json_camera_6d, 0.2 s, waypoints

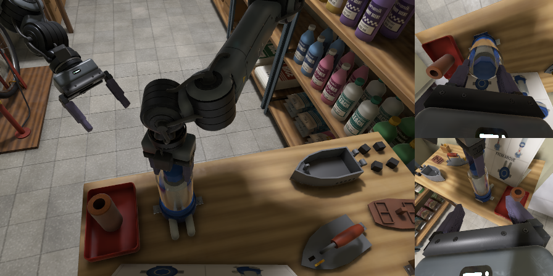R -237 -57 600, 59 79 16, -66 58 -48, 94. L -78 75 577, -4 60 80, 97 21 -11, 61. Base. Camera 710, 4 -61 -79
{"right": {"position": [-0.237, -0.057, 0.600], "rotation": [0.469, -0.177, -0.865, -0.658, 0.583, -0.476], "gripper": 0.094}, "left": {"position": [-0.078, 0.075, 0.577], "rotation": [0.240, -0.768, 0.594, 0.970, 0.214, -0.115], "gripper": 0.061}, "base": [0.000, 0.000, 0.000]}

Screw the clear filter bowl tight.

{"right": {"position": [-0.237, -0.057, 0.600], "rotation": [0.469, -0.177, -0.865, -0.658, 0.583, -0.476], "gripper": 0.094}, "left": {"position": [-0.078, 0.075, 0.577], "rotation": [-0.219, -0.782, 0.583, 0.975, -0.150, 0.164], "gripper": 0.061}, "base": [0.000, 0.000, 0.000]}
